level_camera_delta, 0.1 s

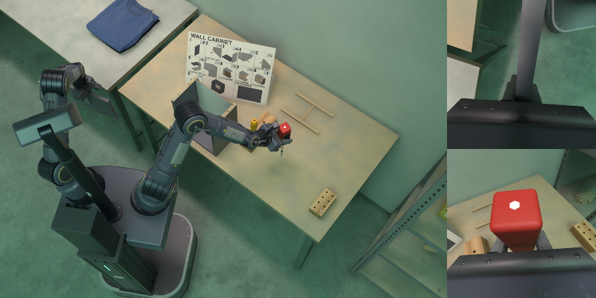R 191 1679 899, 71 60 35, 45 -1 -89, 42. L -701 1785 1175, 0 100 1, -42 1 -91, 16. Base. Camera 1924, -4 89 45, 100 4 0

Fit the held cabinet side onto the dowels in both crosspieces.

R500500500500500500490 L504498501501501500484 B500500500
